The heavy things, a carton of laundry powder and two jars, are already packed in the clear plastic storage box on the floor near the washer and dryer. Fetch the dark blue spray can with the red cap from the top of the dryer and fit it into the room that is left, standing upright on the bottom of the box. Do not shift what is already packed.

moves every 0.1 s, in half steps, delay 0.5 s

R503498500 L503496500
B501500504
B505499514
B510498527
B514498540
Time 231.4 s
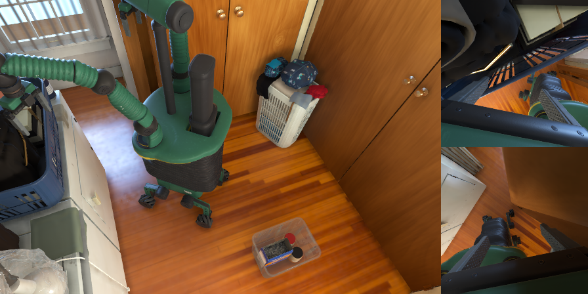C556 R394727587500600500532500595110e457682546 L336714417500600500532500595110e397687444

B517498551
B520498559
B523497566
B525497571
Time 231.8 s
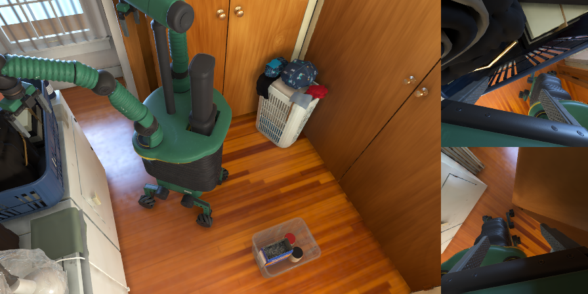C556 R391727585500600500529500596110e455682547 L338714414500600500529500596110e397687443

L501498502 B525497572
B524498571
B523498567
B521497560
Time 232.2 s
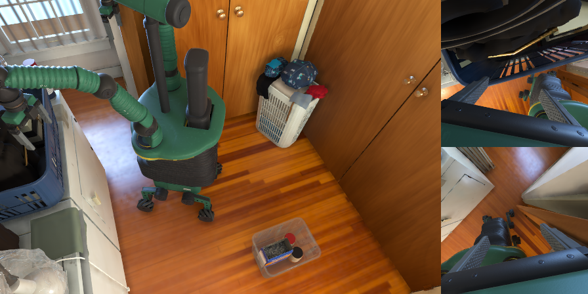C556 R369727577500600500513500599110e441682550 L345714400500600500513500599110e399687438

B517497551
B513498540
B509499527
B505500514
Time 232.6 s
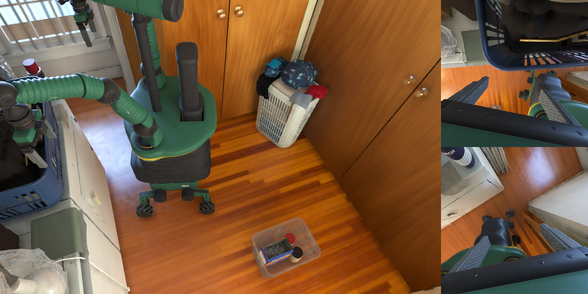C556 R343727561501600500491500600110e419682550 L359714383500600500491500600110e403687432

hold
hold
hold
hold
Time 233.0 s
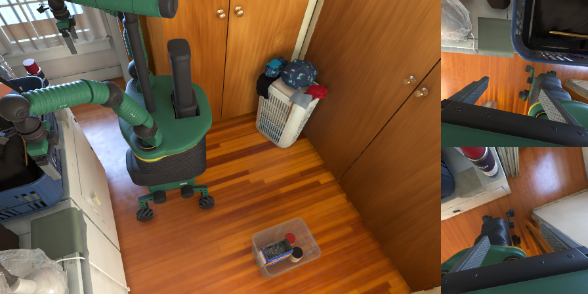C556 R328727548501600500476500597110e404682547 L370714373500600500476500597110e407687429

hold
hold
hold
R498498500
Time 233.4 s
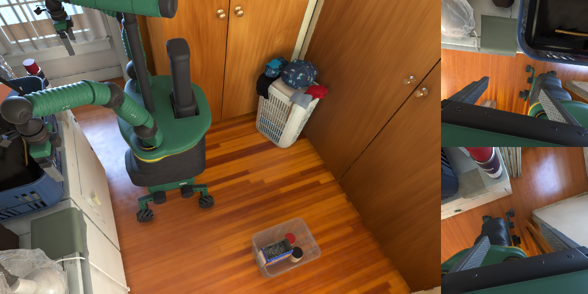C556 R327727546500600500475500597110e401682546 L371714372500600500475500597110e408687428

R483500493
R463500484500498500500
R439502476500496500500
R422504469500494500500
R410506463500494500500
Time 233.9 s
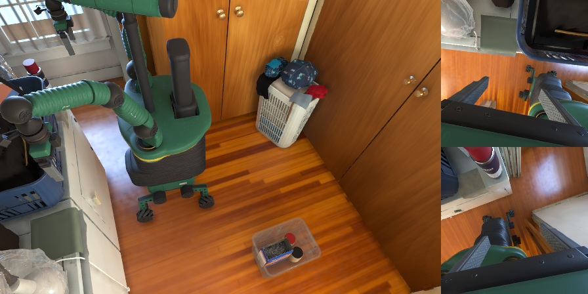C556 R327727546500600500475500597110e401682546 L371714372500600500475500597110e408687428

R408506461498494502500
R410506463498494502500
R417504466498494502500
R430504471500494502500
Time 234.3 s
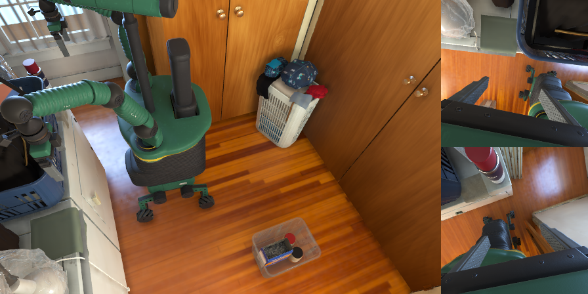C556 R319727542501600500473500596110e393682546 L371714372500600500475500597110e408687428

R446504479
R472500489
R493498497498500502500
hold
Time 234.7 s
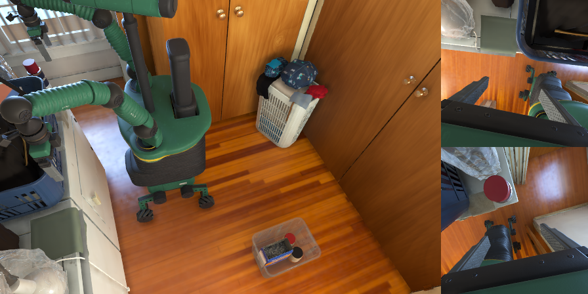C556 R299729534501600500469500595110e372686544 L371714372500600500475500597110e408687428

R503496504
hold
R498500502
R491516495
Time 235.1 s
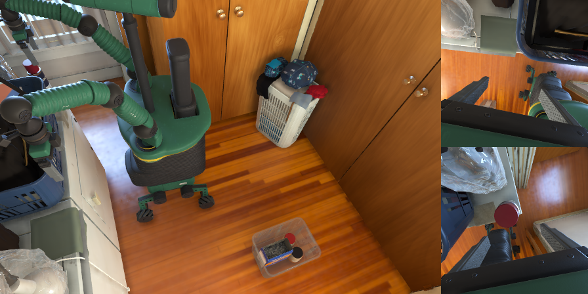C556 R287730529501600500467500594110e357694541 L371714372500600500475500597110e408687428

R480536489500500502480
R466558481
R460574479
R469580483
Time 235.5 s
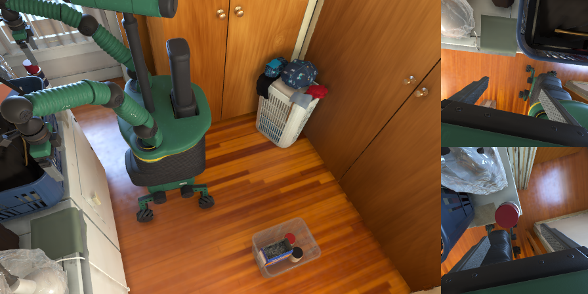C556 R287730529500600500466500594110e357694541 L371714372500600500475500597110e408687428

R482578491
R493560497
R500542502500500502460
R503522504500500502460
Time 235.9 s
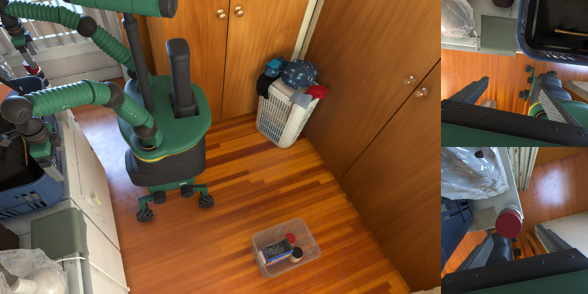C556 R283738527500600500467500594090e355695540 L371714372500600500475500597110e408687428

R502506502498500500460
R500498502498500500460
R501498504500500500490
R500498502500500500490
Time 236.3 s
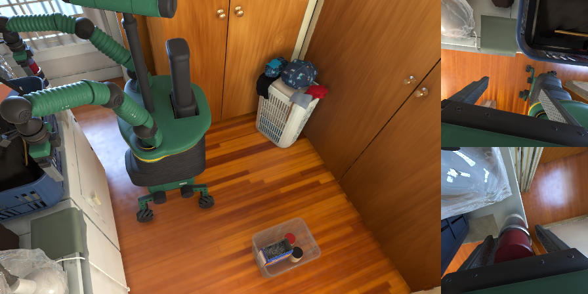C556 R277755524500600500467500594090e353696540 L371714372500600500475500597110e408687428

R500498502500500502490
hold
hold
hold
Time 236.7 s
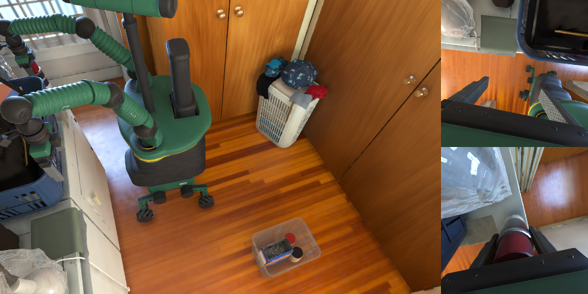C556 R277758524500600500467500594063e354696540 L371714372500600500475500597110e408687428

R503498504
R503494504
R505476503500500500500
R511452506
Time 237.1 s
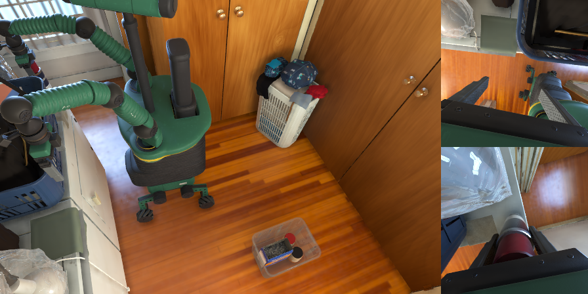C556 R277758524500600500467500594063e354696540 L371714372500600500475500597110e408687428

R528430511
R550418520500502500500
R576428528500504500500
R595450532500506500500
R606466524500506500500
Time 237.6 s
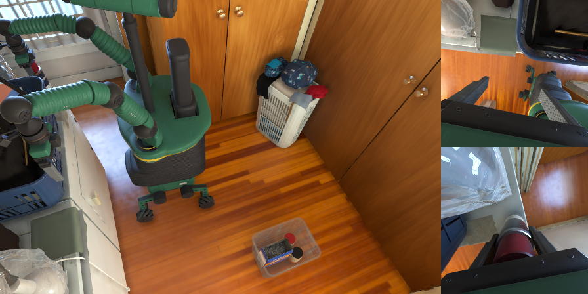C556 R277756524500600500467500594063e354696540 L371714372500600500475500597110e408687428

R610476514500506498500
R609484497500506498500
R603492486500506498500
R588496481500506498500
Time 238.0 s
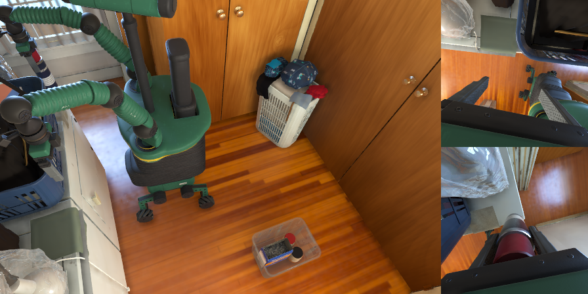C556 R287742527499600500468499595063e363690542 L371714372500600500475500597110e408687428

R568498480
R538498487
hold
hold
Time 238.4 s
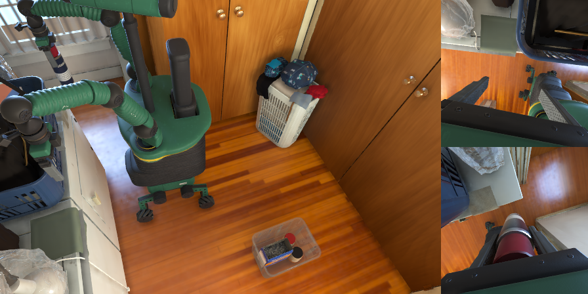C556 R310738530499600500472500596063e386683544 L371714372500600500475500597110e408687428

hold
hold
hold
R505494503
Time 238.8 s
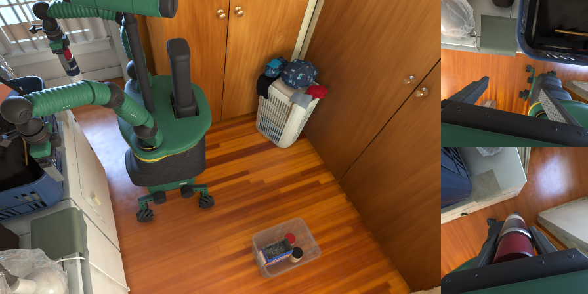C556 R324738526499600500475500597063e399682546 L371714372500600500475500597110e408687428

hold
R503494504
hold
hold
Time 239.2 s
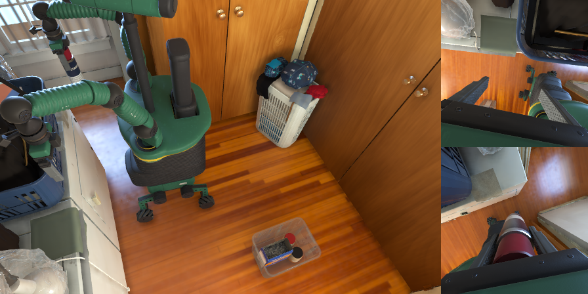C556 R324738526500600500475500597063e399682545 L371714372500600500475500597110e408687428

B500500501
B495503508
B485508522
B474513537
B465518550
B459521559
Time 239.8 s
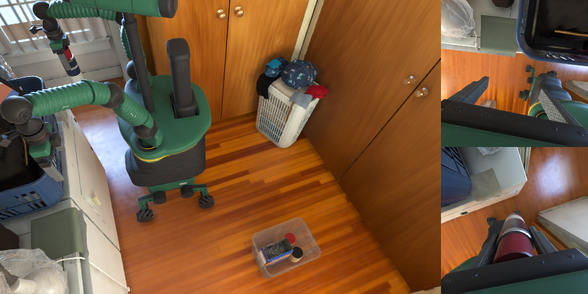C556 R324738526500600500475500597063e399682546 L371714372500600500475500597110e408687428

B455522564
B455522565
B458520561
B463517553
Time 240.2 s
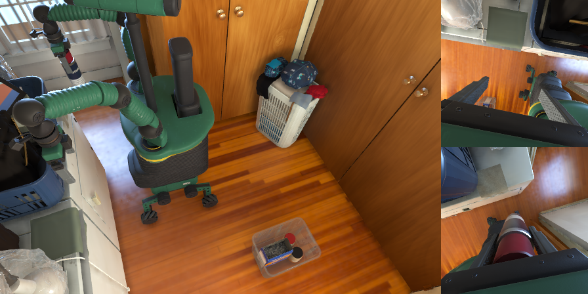C556 R328738519501600500469501595063e403682542 L385714369501600499468501595110e420687426

B472514541
B483509526
B493504511
B499501505
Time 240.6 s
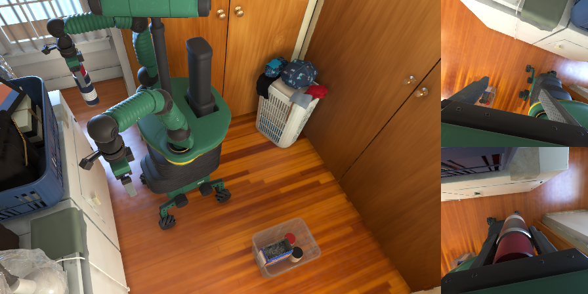C556 R350738495500600500451500587063e417682534 L435715358500600500451500587110e456687422

B501502508
B502503513
B502505519
B502506525
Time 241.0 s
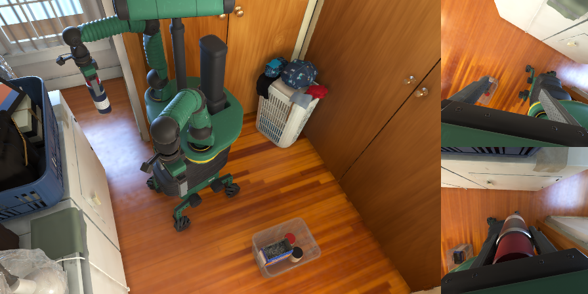C556 R367737483499600500440499580063e427682530 L468714359499600500440500580110e480687424

B502507531
B503508536
B503509541
B503510547
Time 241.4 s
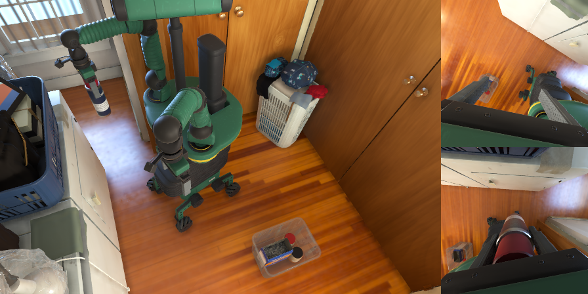C556 R365738480500600500438500578063e427682528 L470714359501600500438501578110e482687424

B503511551
B503512555
B503513560
B504514564
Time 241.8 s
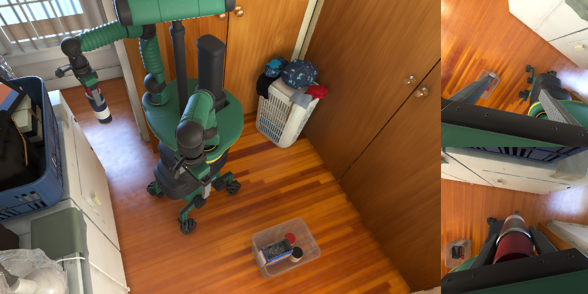C556 R370738467500600500431500572063e426682521 L486714356500600500431500572110e491687422

B504515567
B504515570
B504516573
B504517576
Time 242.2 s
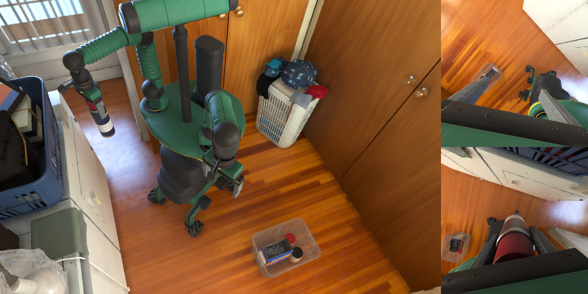C556 R378738447500600500420500560063e425682509 L510714356500600500420500560110e505687422

B504517578
B505517580
B505518581
B504518582
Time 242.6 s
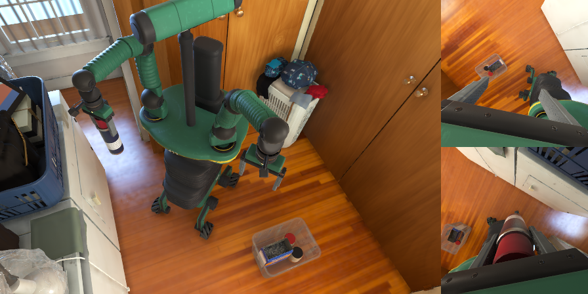C556 R394738423500600500409500542063e426682494 L542714362500600500409500542110e523687425

B504518583
B505518583
B505519582
B504518582
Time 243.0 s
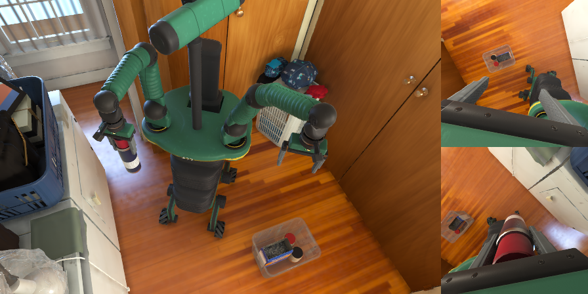C556 R418738401500600500402500519063e432682477 L577714377500600500402500519110e542687434

B504518581
B505518579
R497494505 B505517578
B504516576
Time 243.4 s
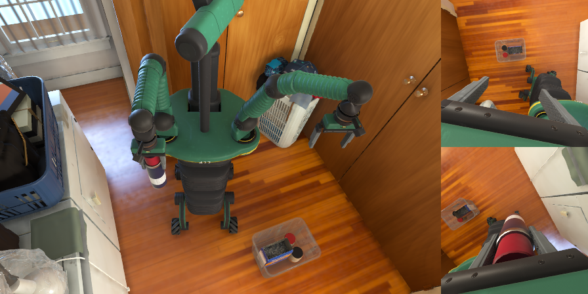C556 R448738384500600500400500493063e443682461 L608714401500600500400500493110e560687447

B504516573
B504516570
B504515567
B503514563
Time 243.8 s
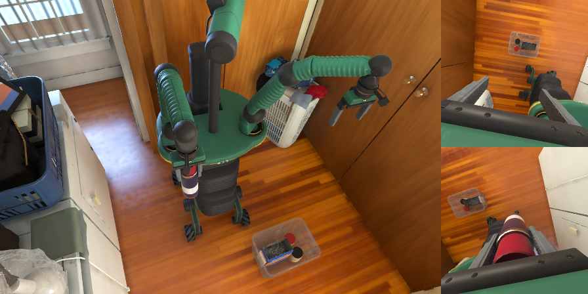C556 R482738375500600500405500468063e458682448 L632714432500600500405500468110e574687465

B503513559
B503512555
B503511551
B503510546
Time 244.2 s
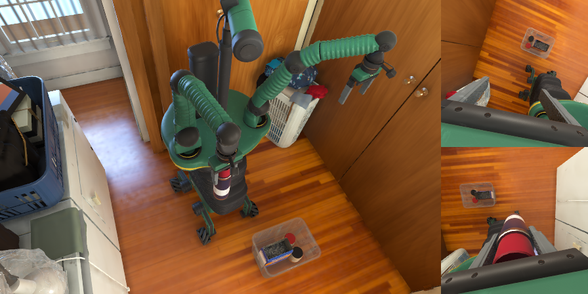C556 R513738375500600500415500448063e473682441 L647714465500600500415500447110e583687484

B503509541
B502508536
B502507531
B502505526
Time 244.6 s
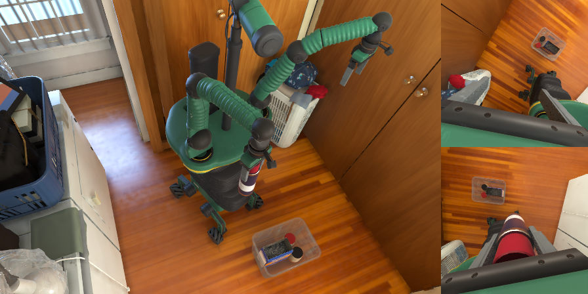C556 R539738380500600500426500433063e486682437 L653714494500600500426500432110e586687500

B501504520
B501503514
B501502508
hold
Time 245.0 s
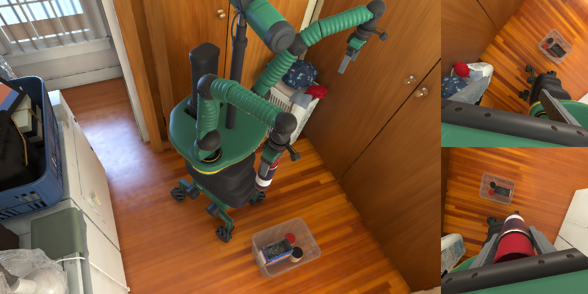C556 R555738386500600500436500423063e496682436 L653714514500600500436500423110e587687511

hold
hold
hold
hold
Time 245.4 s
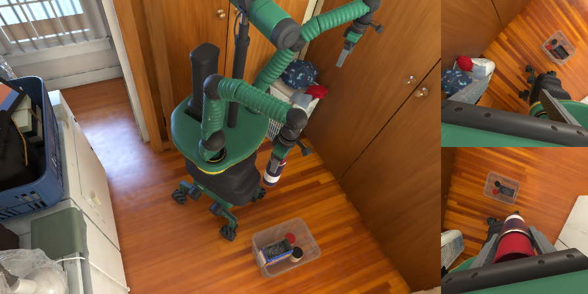C556 R563738390500600500441500419063e501682436 L653714524500600500441500419110e586687517

hold
R497498501 L497500501
R496506500e501510498 L496506500e500510500
R496514500e501522498 L496516500e502522501
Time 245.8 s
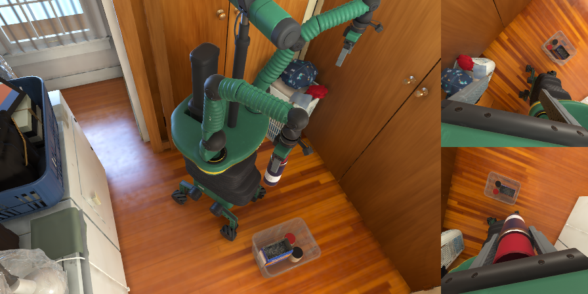C556 R564738391500600500441500419063e501682436 L653714525500600500441500419110e586687517

R497524501e503532499 L496526500e503532499
R497532501e503538499 L497534501e501538498
R497542501e500542500 L497544501e498540499
R498548499e500542500 L497550501e491540500
R497544501e500542500 L496544500e496540500
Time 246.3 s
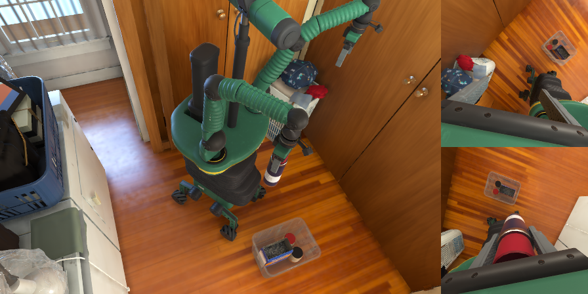C556 R564739391500600500441500419063e501682436 L653715525500600500441500419110e586687517

R496540500e500542500 L496540500e498542499
R496538500e501542498 L497540501e500542500
R497534501e501542498 L498536499e502542501
R497534501e501540498 L497536501e502542501
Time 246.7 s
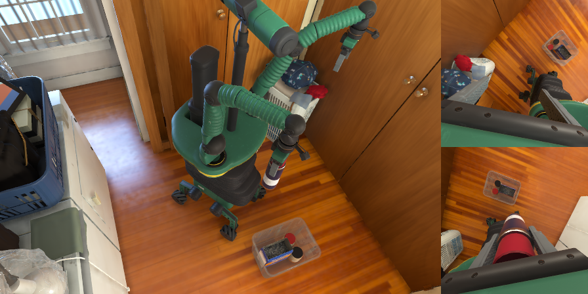C556 R564747391500600500441500419063e501690436 L653724525500600500441500419110e586695517

R497534501e501540498 L497536501e503542499
R497536501e500540500 L496538500e500542500
R497534501e503542499 L496536500e502542501
R497536501e501542498 L497536501e502542501
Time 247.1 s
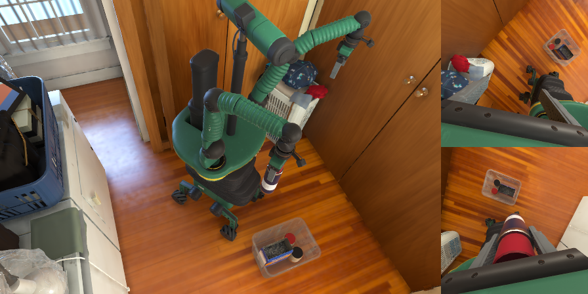C556 R564757391500600500441500419063e501699436 L653734525500600500441500419110e585704517

R497538501e500540500 L497540501e500540500
R497536501e500540500 L497538501e501540498
R496534500e500540500 L497536501e501542498
R497536501e501542498 L497536501e502542501
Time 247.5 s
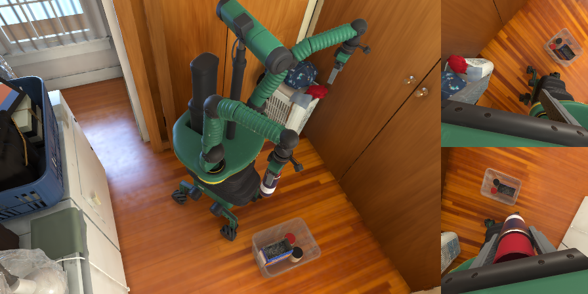C556 R564766391500600500441500419063e501708436 L653743525500600500441500419110e585713517

R497536501e501542498 L496536500e502542501
R497536501e503542499 L497538501e500542500
R498536499e503542499 L497538501e501542498
R497536501e501542498 L497538501e503542499
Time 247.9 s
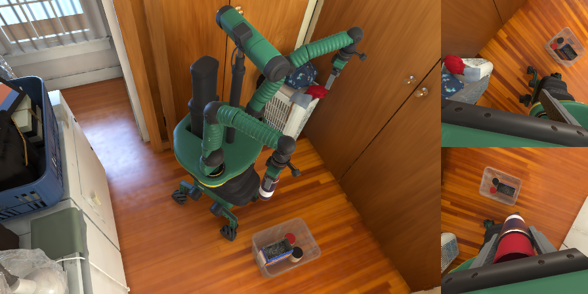C556 R564775391500600500441500419063e501717436 L653752525500600500441500419110e585722517

R497536501e500542500 L498538499e500542500
R497534501e500540500 L497536498e502542501
R497528501e501540498 L496530500e506544501
R497518501e504536498 L497520501e511540501
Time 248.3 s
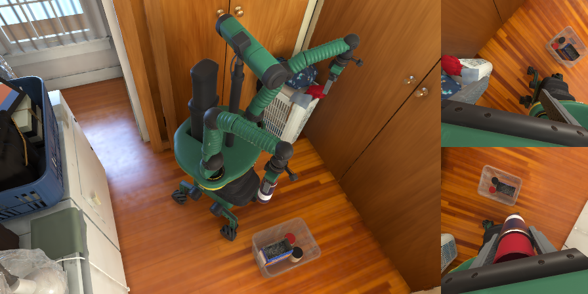C556 R564784391500600500441500419063e501726436 L653760525500600500441500419110e585731517

R498508499e503520499 L499510502e507522500
R498500499 L497502501e503506499
hold
hold
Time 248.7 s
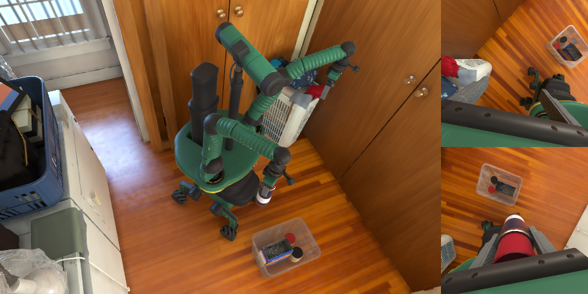C556 R564793391500600500441500419063e501735436 L653769524500600500441500419110e585740517

hold
R504518500500502500500
R512542500500504500500
R519564499500506500500
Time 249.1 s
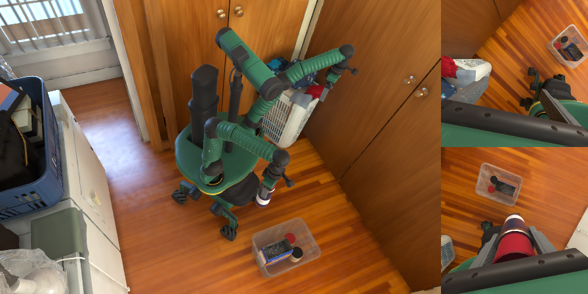C556 R564796391500600500441500419063e501740436 L653773525500600500441500419110e587745517

R526582499500510500500
R531592499500512500500
R531596499500514500500
R531598499501516498500
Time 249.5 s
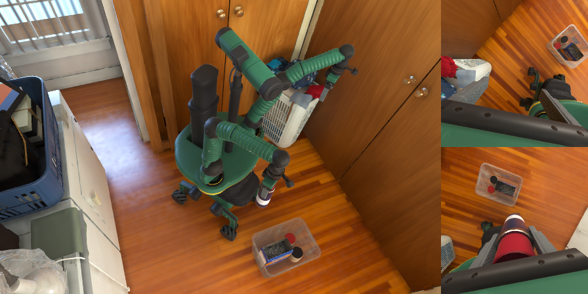C556 R564798391500600500441500419063e501740436 L652773525500600500441500419110e586745517

R531598499501516498500
R532598500500516500500
R532598500500518500500
R532598500501520498500
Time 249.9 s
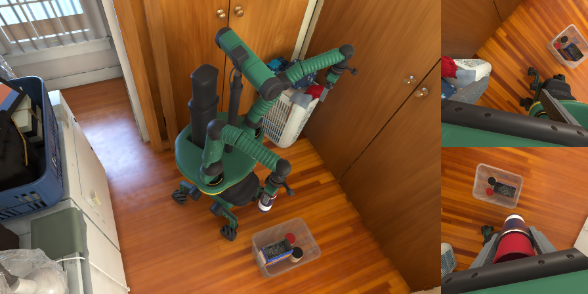C556 R570816390500600499435499424063e505740433 L652773525500600500441500419110e586745517

R532596500501520498500
R531596499500518500500
R532598500500518500500
R532598500499518497500
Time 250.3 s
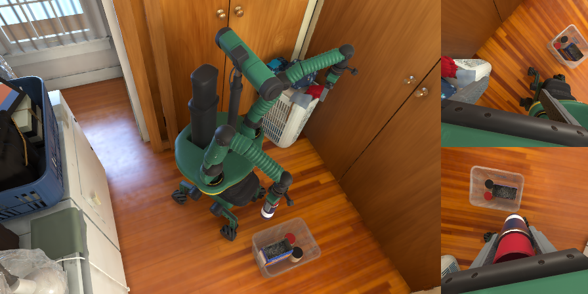C556 R577838389500600500427499432063e514742426 L652773525500600500441500419110e586745517

R532598497499518497500
R531598499500516500500
R529600498500514500500
R524600498498514499500
